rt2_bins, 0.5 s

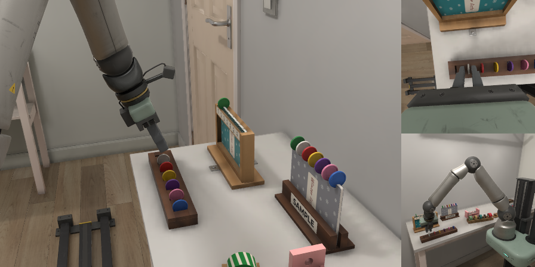R 481 -296 73, 0 -36 -93, -100 0 0, 16. Base. Camera -355 -192 473, 89 -21 -41, -24 -97 -4

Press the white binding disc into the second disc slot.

0 128 128 114 128 128 128 218 128 128 128
